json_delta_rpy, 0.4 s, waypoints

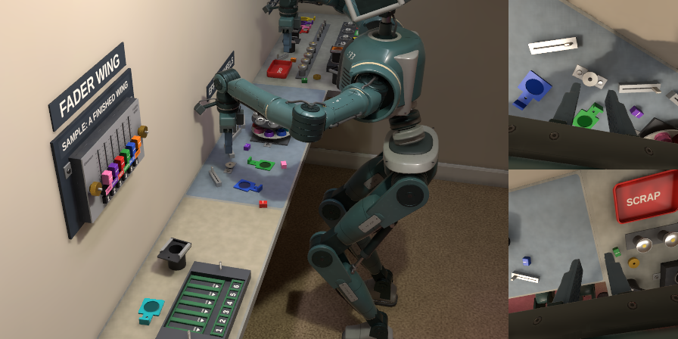R 383 -268 1018, -1 0 -100, 0 -100 0, 32. L 437 349 935, 1 0 -100, 25 -97 1, 36. Base. Camera -32 1954 1885, 20 -83 -53, -97 -24 0

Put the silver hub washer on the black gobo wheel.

{"right": {"position": {"x": 0.1, "y": -0.2, "z": -0.5}}, "left": {"position": {"x": -3.7, "y": 4.5, "z": -54.4}, "rotation": {"roll": 0.0, "pitch": 0.0, "yaw": 0.1}}}
